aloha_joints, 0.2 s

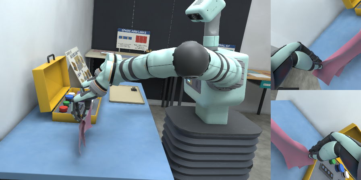R joints 77 20 -51 86 69 -115 106, 576 22 148, 1 -1 -100, 100 -4 1, 0, tips 14 33 105, 20 42 105, 3 38 105. L joints 99 67 -97 104 77 -60 88, 584 208 150, 2 0 -100, -100 4 -2, 0, tips 11 -32 106, 17 -44 106, 3 -42 106. Torso joints 226. Base. Camera 521 972 488, -15 -95 -28, -99 13 11
[1.733, 1.175, -1.689, 1.822, 1.340, -1.049, 1.531, 0.00, 0.011, -0.032, 0.106, 0.017, -0.044, 0.106, 0.003, -0.042, 0.106, 1.336, 0.344, -0.898, 1.495, 1.208, -2.010, 1.848, 0.00, 0.014, 0.033, 0.105, 0.020, 0.042, 0.105, 0.003, 0.038, 0.105, 0.226, 0.000, 0.000, 0.000]

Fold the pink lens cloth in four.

[1.721, 1.199, -1.703, 1.887, 1.259, -1.049, 1.608, 0.00, 0.014, -0.051, 0.099, 0.016, -0.031, 0.101, 0.004, -0.035, 0.102, 1.308, 0.352, -0.915, 1.561, 1.189, -2.039, 1.901, 0.00, 0.014, 0.051, 0.098, 0.017, 0.032, 0.101, 0.004, 0.033, 0.102, 0.225, 0.000, 0.000, 0.000]
